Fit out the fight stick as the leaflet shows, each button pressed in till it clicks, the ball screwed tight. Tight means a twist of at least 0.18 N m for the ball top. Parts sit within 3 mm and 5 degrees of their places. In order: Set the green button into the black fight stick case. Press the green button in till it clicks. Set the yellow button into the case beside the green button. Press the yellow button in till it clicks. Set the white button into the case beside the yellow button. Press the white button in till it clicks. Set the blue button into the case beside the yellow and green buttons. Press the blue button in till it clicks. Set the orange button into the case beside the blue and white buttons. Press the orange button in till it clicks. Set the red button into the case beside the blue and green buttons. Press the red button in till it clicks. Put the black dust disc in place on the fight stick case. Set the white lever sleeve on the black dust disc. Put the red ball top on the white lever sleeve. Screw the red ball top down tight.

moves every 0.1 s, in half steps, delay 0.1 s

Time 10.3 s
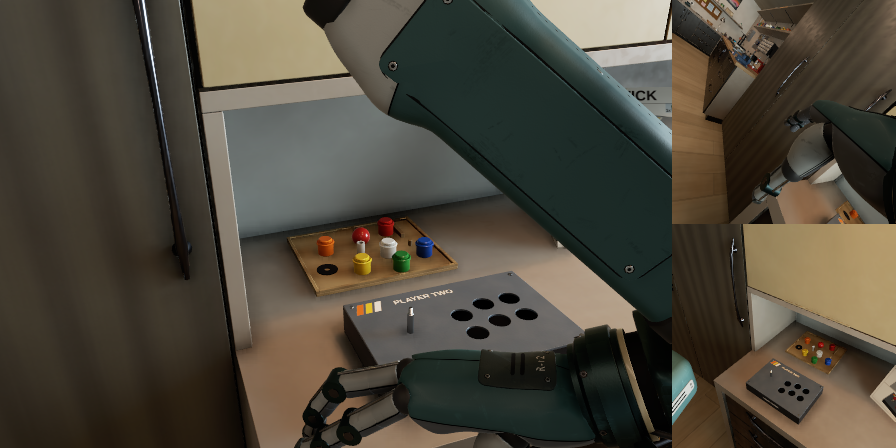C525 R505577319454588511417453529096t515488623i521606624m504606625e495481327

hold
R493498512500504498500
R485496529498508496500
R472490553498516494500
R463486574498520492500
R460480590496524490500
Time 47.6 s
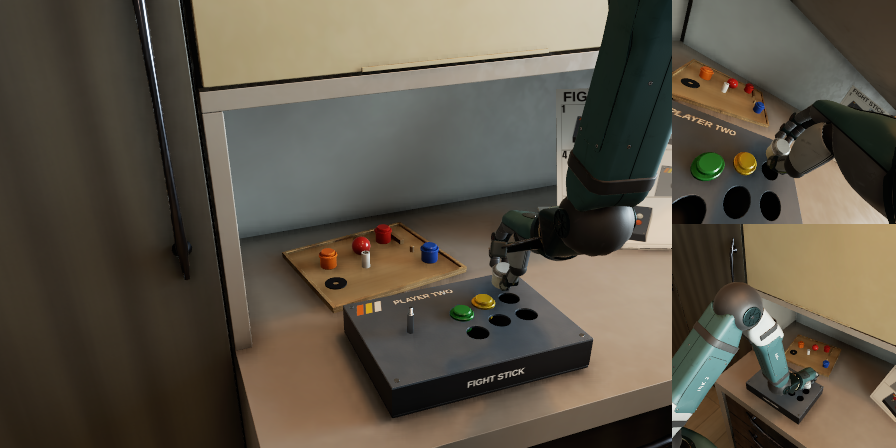C525 R557607434487594532505469595025t515527624i523568625m506567625e569483364

R509508488500502500500
hold
hold
hold
R500510500
R502520498500502502500
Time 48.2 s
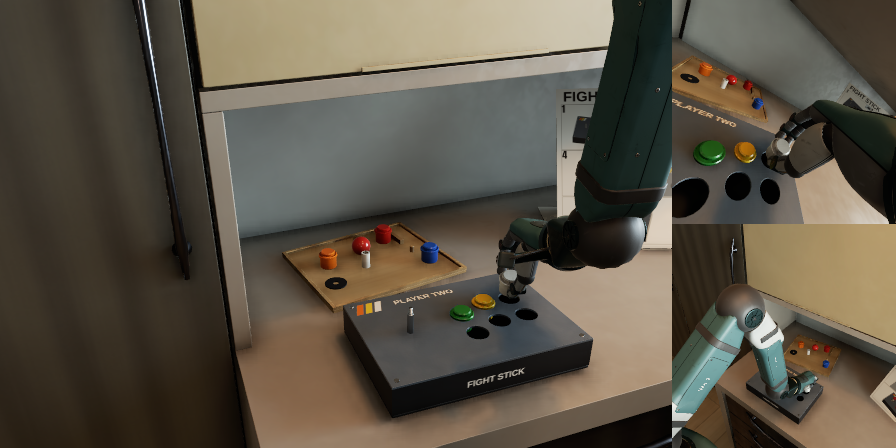C525 R559608433487594532506469595025t515527624i523568625m506567625e569484365

R500520494
R500510492
R500504494492500500500
R500504502482502501500
R500504508474504503500
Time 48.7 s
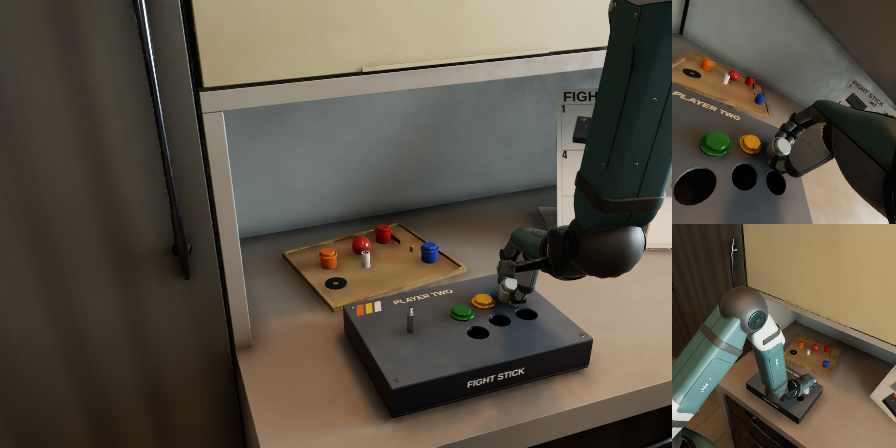C525 R559611432486595526508474596024t515529624i523568625m507568625e569484365

R500504510470506503500
R502506510472506503500
R502504510478506503500
R502504506486504501500
R500502504
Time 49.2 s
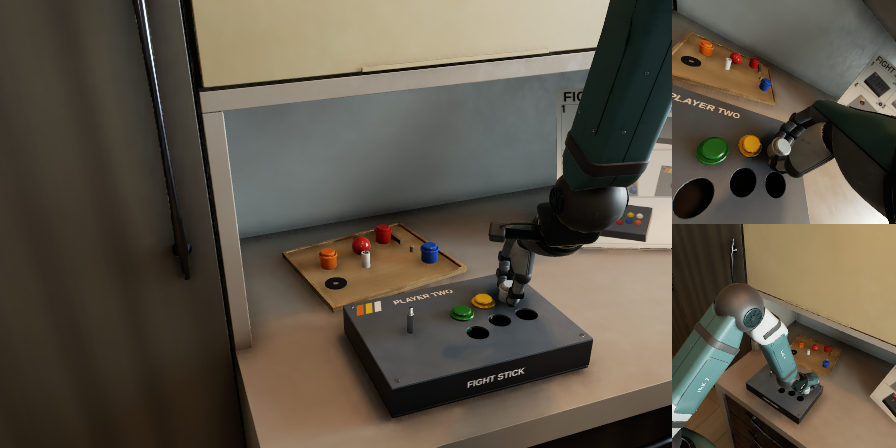C525 R559612433484599506513496599024t515528624i523568625m507567625e570482363

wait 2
Rt501504499m500497499
R500500500t500501500i500499500m500499500
R500498500t500499500i500501500m500501500
R500496500t500497500i500504500m500503500
R500494500t500495500i500506500m500505500
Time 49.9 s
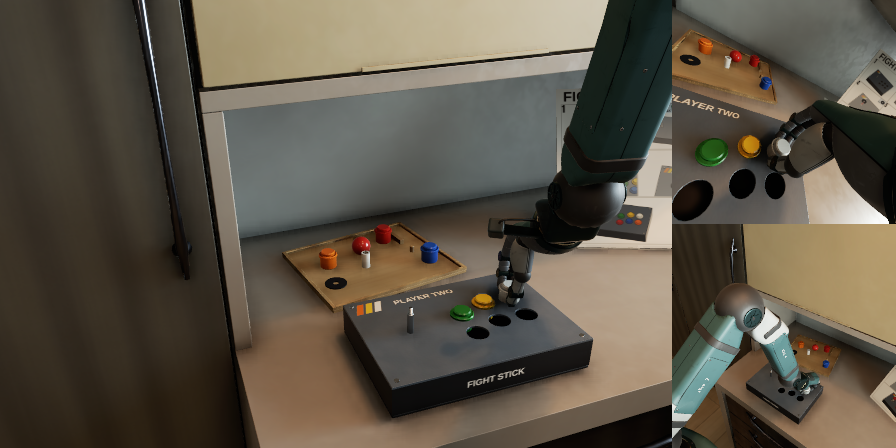C525 R559612433484599505512496599027t515526624i523568625m507568625e570482363

R500492500500498498500t500492500i500507500m500507500
R498488500498492494500t500494500i500503500m500505500
R498486500498486490500m500502500
R498488492497484488500
R499494480497484488500
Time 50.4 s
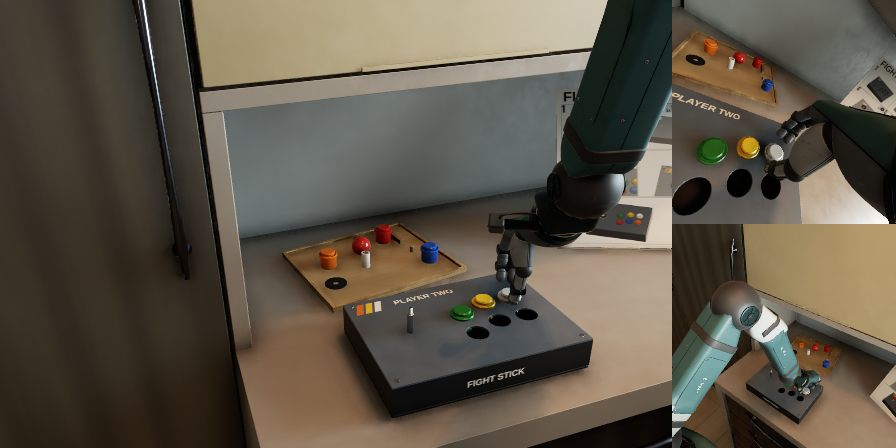C525 R559609433489599504505497600040t515519624i523574625m507575625e570480361

R499498474497482488500
R501500474497482488500
R501504480496488490500
R501510488498492494500
R498518494
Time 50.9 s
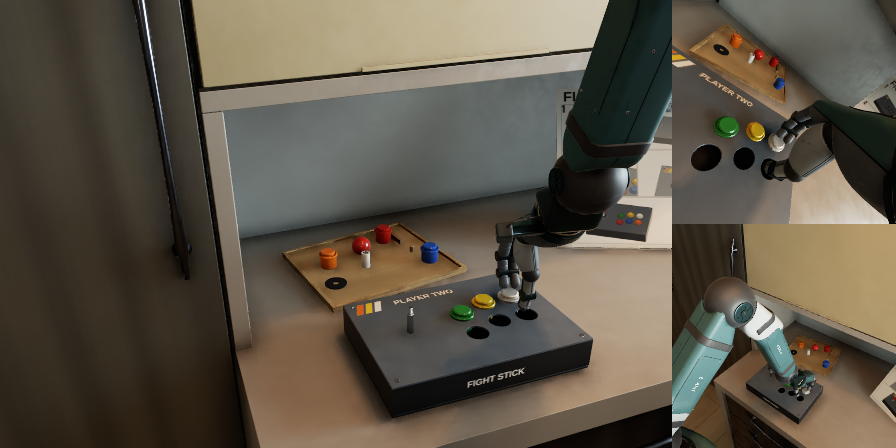C525 R559609427499600500492500600040t515519624i523574625m507574625e569478359

R498520498
R500530496i501501501m500501501
R500536496
R500536494
Ri501504502m500504502
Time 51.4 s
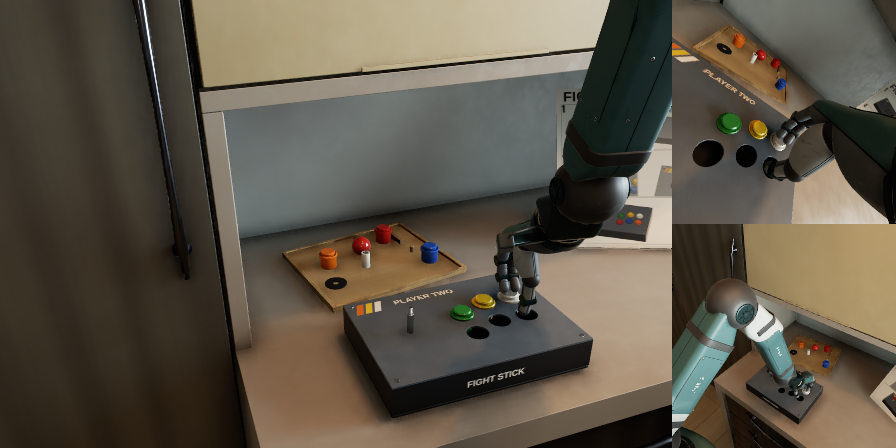C525 R559611427499600504491496600038t515519624i523572624m506572624e569480361

Rm500505502
Ri502505502
R500532494i502506502m500506503
R500516494m500507503
R500498496i502507502m500507503
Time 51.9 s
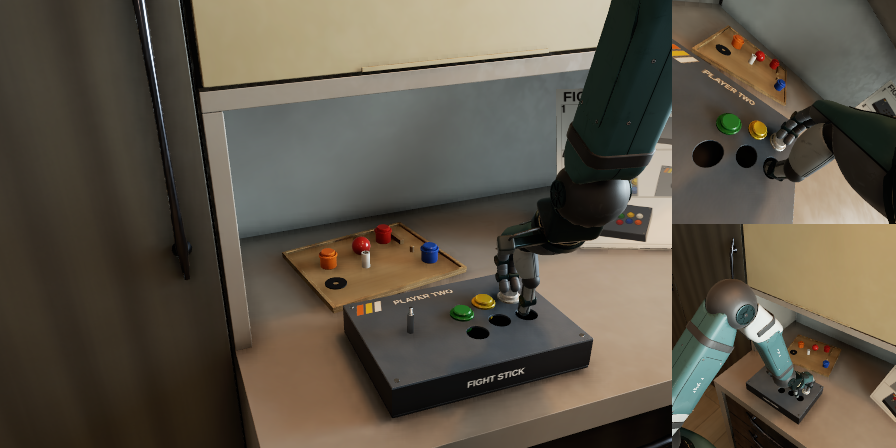C525 R559610427499600504491496600040t515519624i523573625m506573625e569479360

R496490508i502506501m500507502
R491488526496500500500
R484490547500502502500i499498499m500499499
R479496569500502504500i499496499m500496498
R472502589502502504500
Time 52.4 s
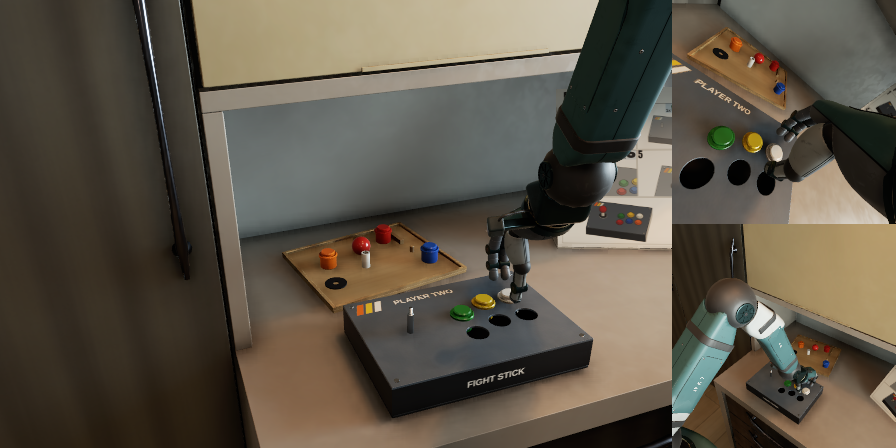C525 R556608436498600501492499600043t515519624i524577626m506578626e568481362

R468506601502504506500
R465510605504504506500m500499500
R465514607504504506500
R465518605504504506500
R465518603504504506500
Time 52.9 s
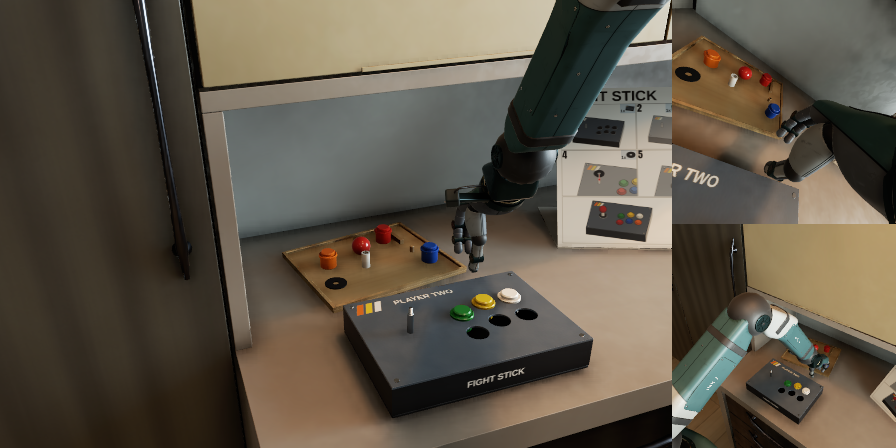C525 R547611463493600502495497600042t515519624i524575625m506575625e564496373

R470514591504504506500
R475512575504504506500
R481512557504504504500
R488512542504502502500
R493506522
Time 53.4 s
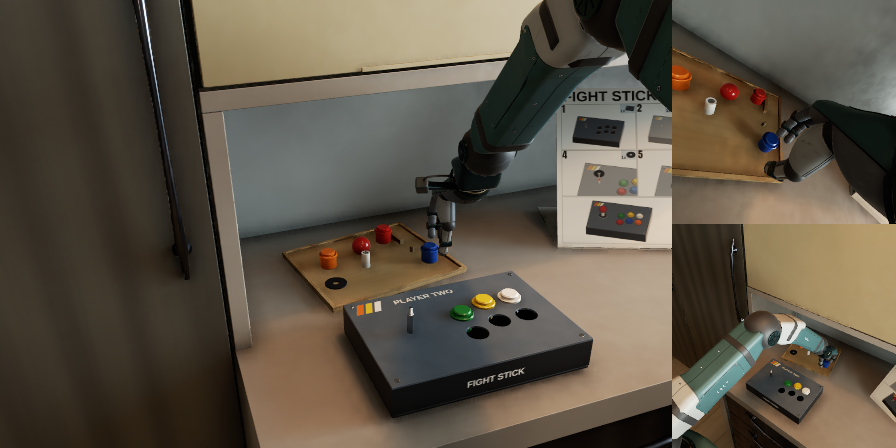C525 R541615481489599504498496600042t515519624i524575625m506575625e562511381

R498502508
hold
hold
R492508508
R485514513500498500500
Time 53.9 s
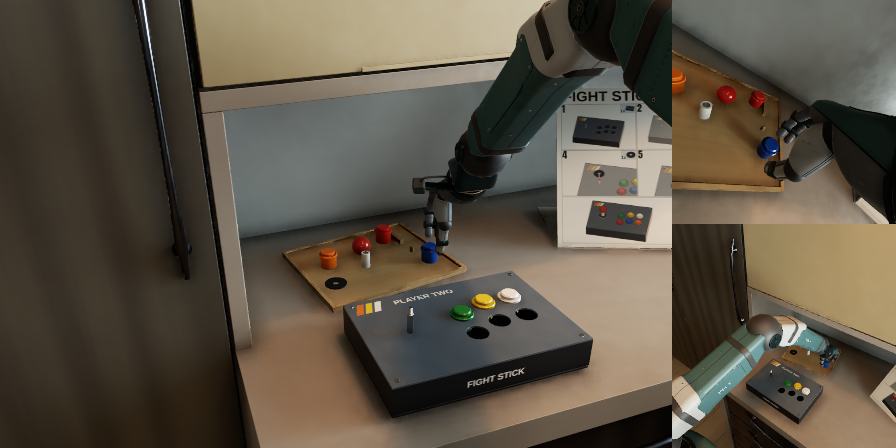C525 R540616483489599505498495600042t515519624i524575625m506575625e562513382

R485522513
R492524510t500505500i500495500m500495500
R496522504
R498516502i500495500m500495500
Rt500504500i500495500m500495500
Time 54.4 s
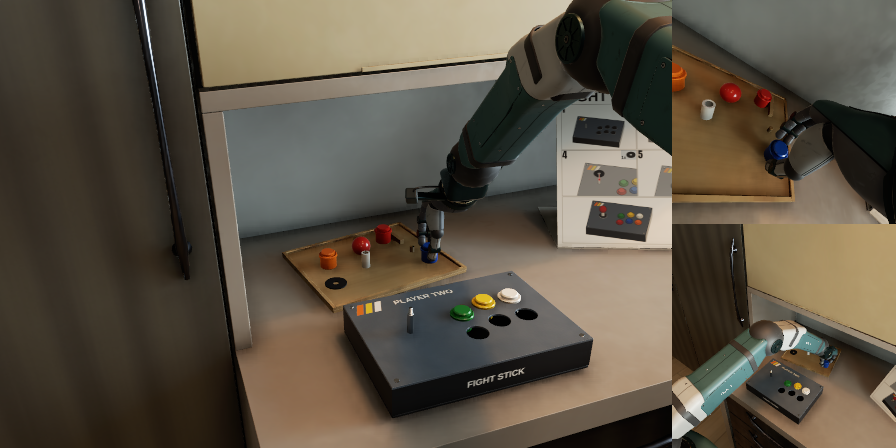C525 R538621485489599504497495600033t515523624i524570625m506571625e561519384

Rt500504500i500495500m500495500
Rt500504500i500495500m500495500
Rt500499500i500495500m500495500
Rt500502500i500499500m500499500
Rt500507498i499499499m500499499
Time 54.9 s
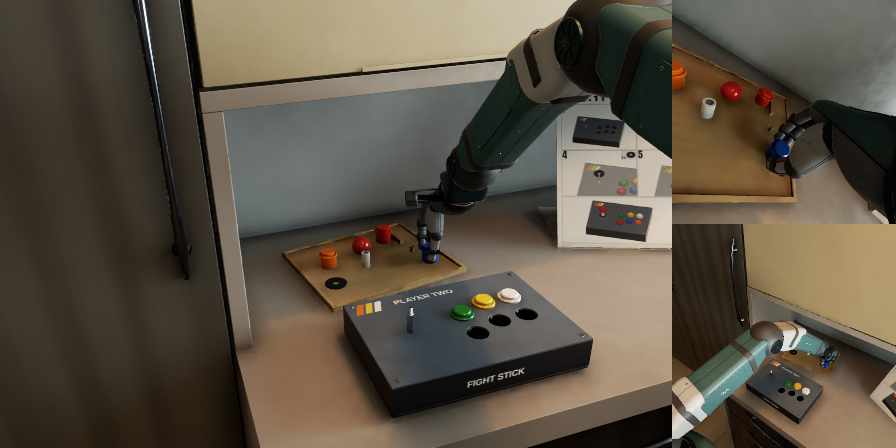C525 R538621485489599505497495600027t515523625i524565626m506565626e560519384

Rt501509498
R500498498t501509498i499497499m500497499
R500486498t500507499i500496499m500495499
R502472492t500506499
R507466470504500500500
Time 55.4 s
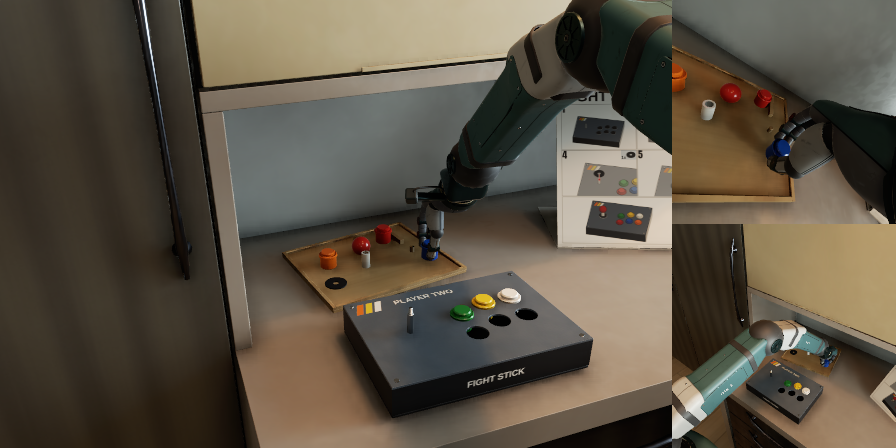C525 R538619484489599505497495600024t515527624i524565625m506566626e561516383

R512466444508500500500
R516470419508498500500
R518472405510498500500
R521472397510498500500
R521472395510498500500
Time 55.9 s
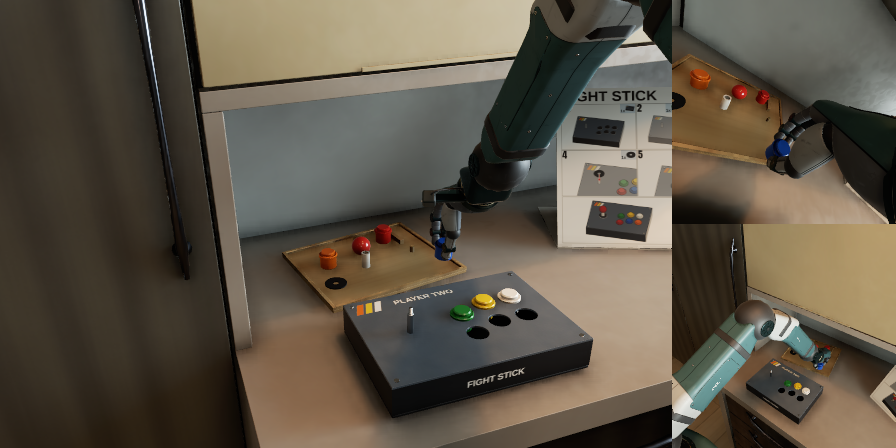C525 R542610464488598514496486599024t515527624i524565625m506566626e563495373

R521476395510498498500
R521480397510498498500
R521486395510500500500
R521492397510500500500
R518498405510500500500
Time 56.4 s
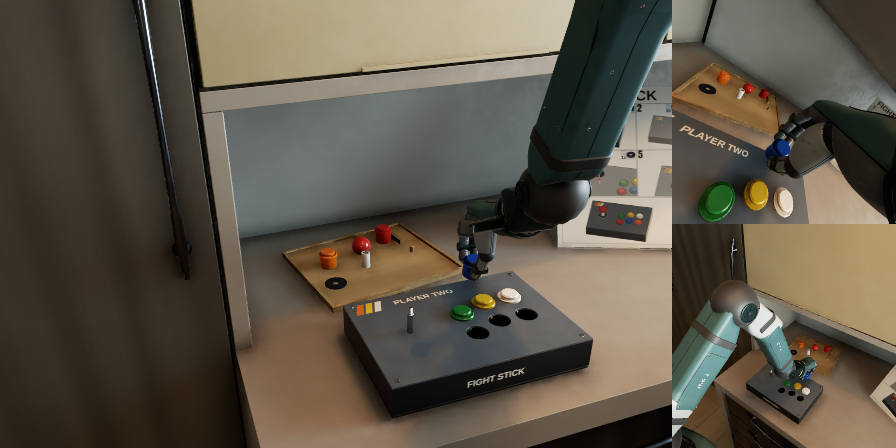C525 R548605437488596524495475597024t515527624i524565625m506566626e565481362

R516502419508498498500
R513504436506498498500
R510506450506500500500
R508508464
R505510474502500500500
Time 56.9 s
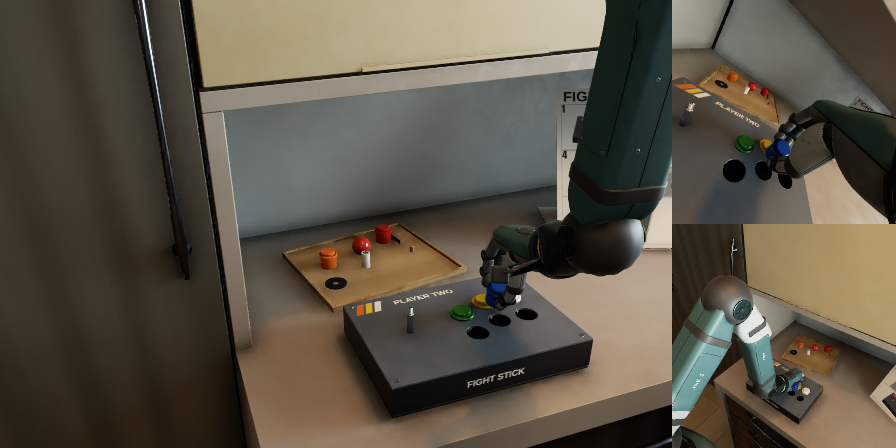C525 R551606421488595530495469595024t515527624i524565625m506566626e566479360

R503508486
hold
hold
hold
R498504500500496496500
R498510500500494492500
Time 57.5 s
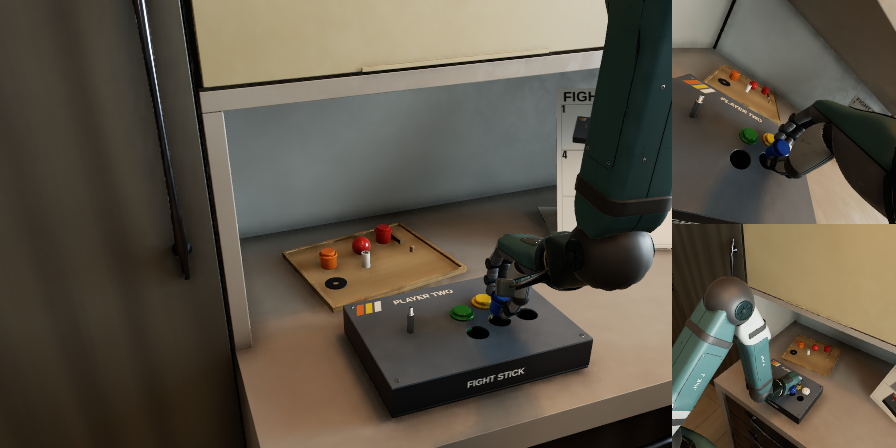C525 R552607419489595531493468595024t515527624i524565625m506566626e566480360

R498516500500494494500
R500518500
R500514494
R500510490
R500504494492500500500
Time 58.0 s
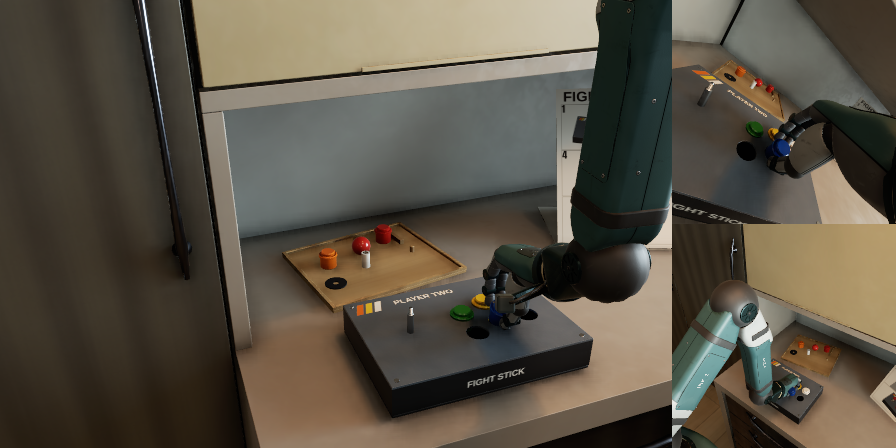C525 R552611418491595531490468594024t515527624i524565625m506566626e565483363

R500504502482500497500
R500504508474502497500
R500506510470502497500m500494497
R500506510472502499500
R500506510476502499500
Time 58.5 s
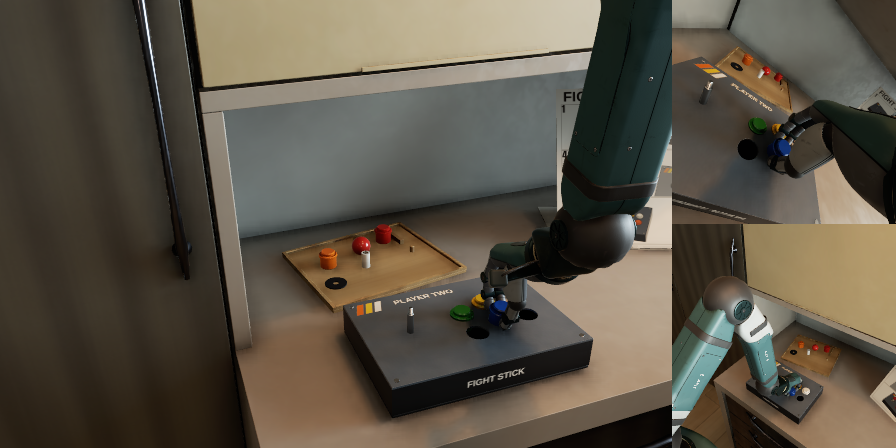C525 R551612419493599510491489599023t515528624i524565625m507566625e566479359

R500504506486502499500
hold
hold
Rt501505499i499499500m500496499
Rt500502500i500499500m500499500
R500498500t500499500i500501500m500501500
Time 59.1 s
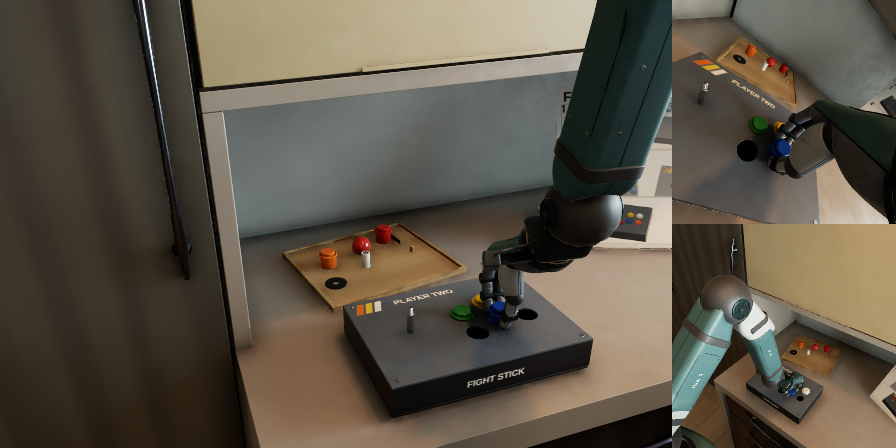C525 R551612420494600504492496600024t515527624i524565625m507566625e566479359

Rt500497500i500503500m500503500
R500494502t500495500i500505500m500505500
R502492502t500493500i500508500m500508500
R500488500498498498500m500506500
R500486496496494496500t500497500m500503500
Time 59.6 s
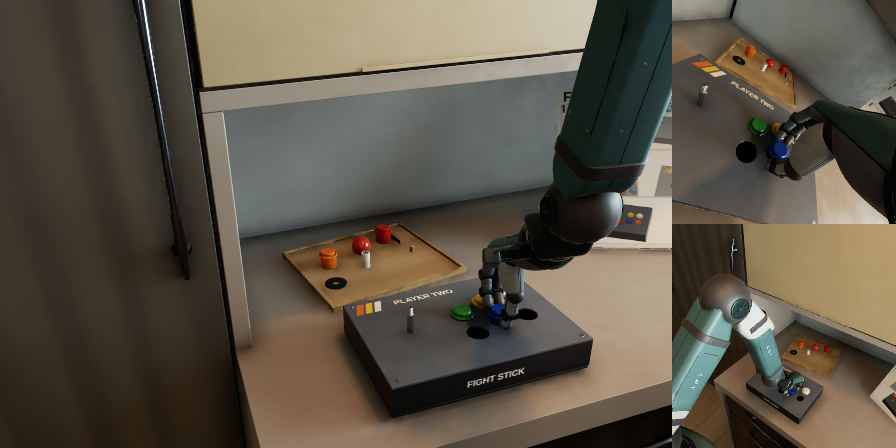C525 R552611420494600504492496600037t515521624i524572625m507573625e566478358

R503488478496490492500
R506494460496490492500
R506502464496492494500
R503510482
R500518494498498498500
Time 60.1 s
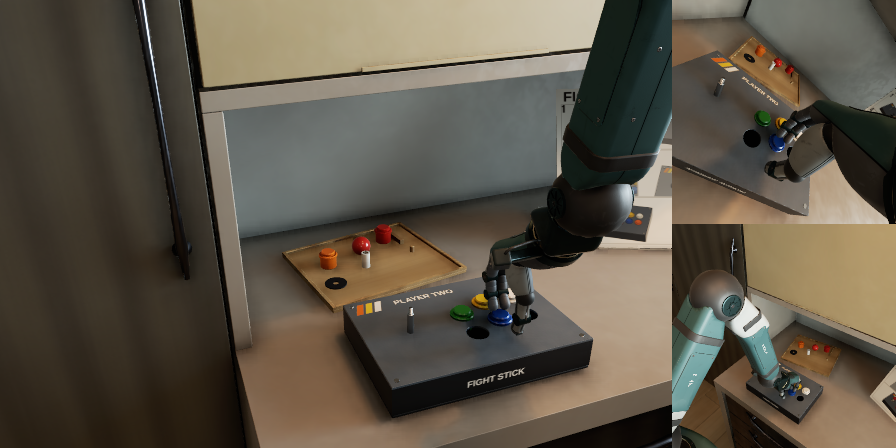C525 R553609413500600501484499599041t515519624i524574625m507575625e566475355

R500520498
R500530496i500501501
R500536496i500502501
R500536494m500502502
Ri500504502m500504502
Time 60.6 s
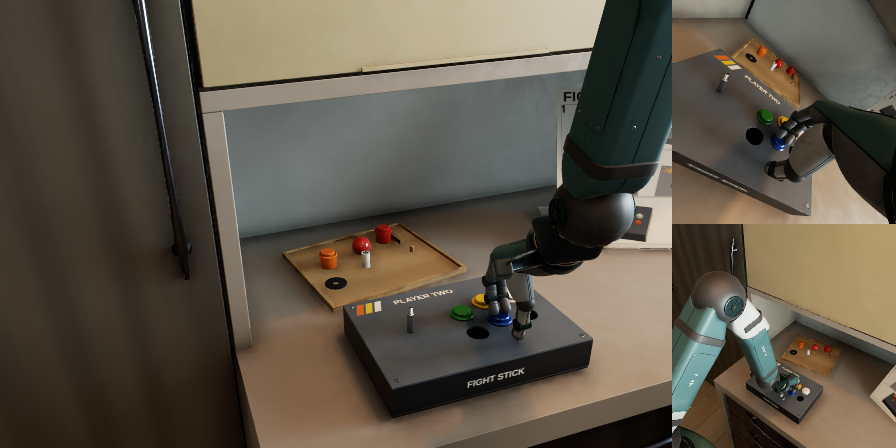C525 R552611414499600504484496599038t515519624i524571624m506572624e566476356

Ri500505502
R502534494i500506503m500505503
R502532494
R502516494i500507503m501506503
R502500496i501508502m501507503
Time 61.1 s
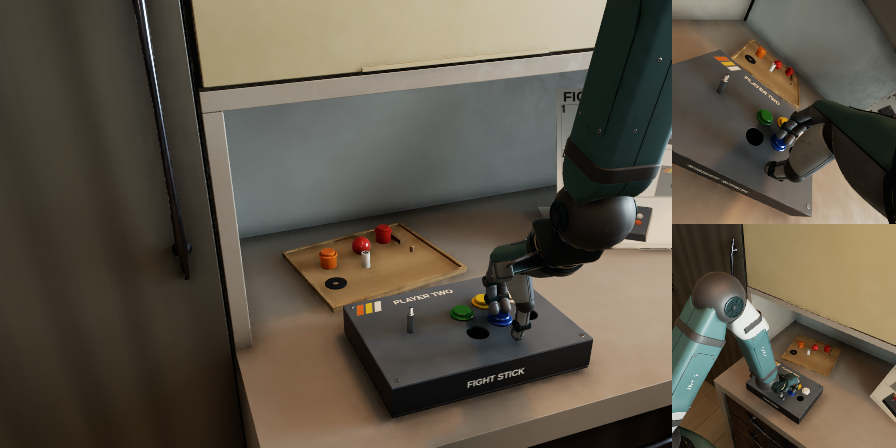C525 R552610413499600504484496599039t515519624i523572625m506573625e566476355

R496492508492500500500i501507501
R485488521i501506500
R472490535498500504500i500498499m500499499
R460496550502500506500i500496499m500497498
R447500566502500508500i500496499m500497498
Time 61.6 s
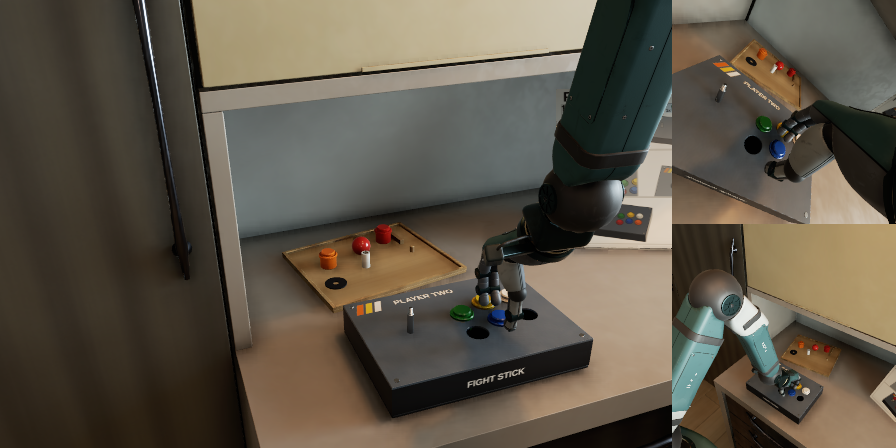C525 R548608418498600501484499599044t515519624i524578626m507578627e564476356

R437500575504502510500m500498499
R434500579504502510500
R434504579504502510500
R434508581503504512500
R432510579503504512500
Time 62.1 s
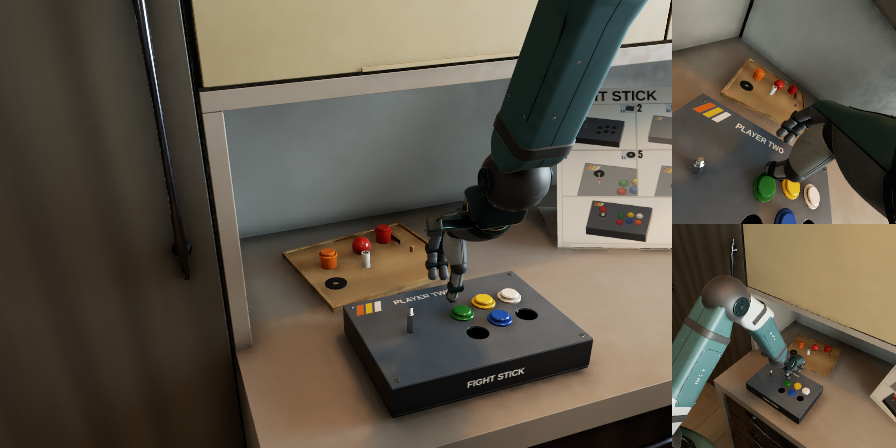C525 R532609438489599503486496599042t515519624i524575625m507575625e557485364

R434510579503504512500
R434510579503504512500
R434512579503506512500
R434512579503506512500
R434512579503506512500
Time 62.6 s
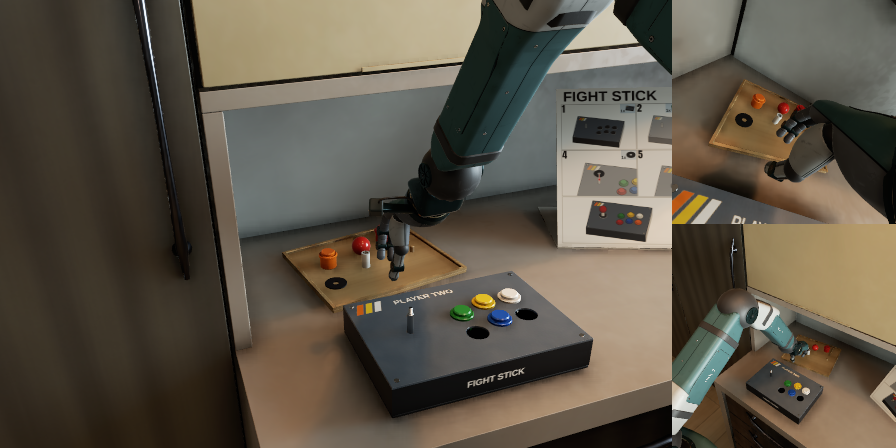C525 R514612459479598505491493599042t515519624i524575625m507575625e550500373

R439510577503506512500
R447510568504504510500
R456508556504504508500
R466508543502504508500
R475508531
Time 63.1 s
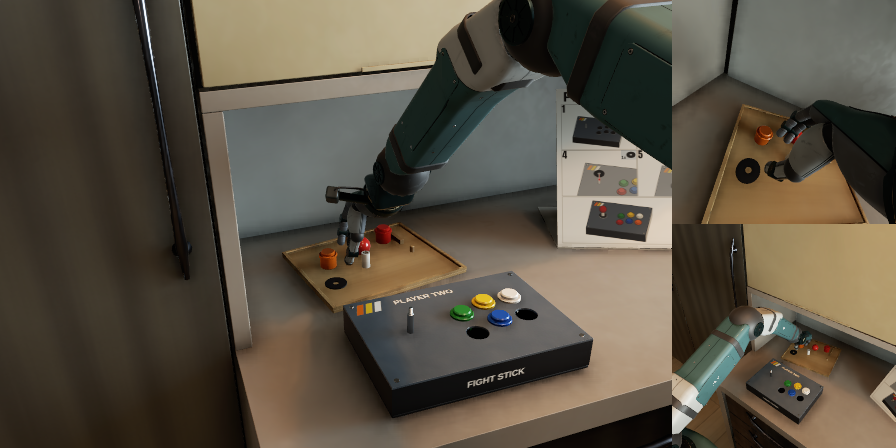C525 R499614477471595508496491599042t515519624i524575625m507575625e545517378

R487506517
R496502506502500502500
hold
hold
R488508509
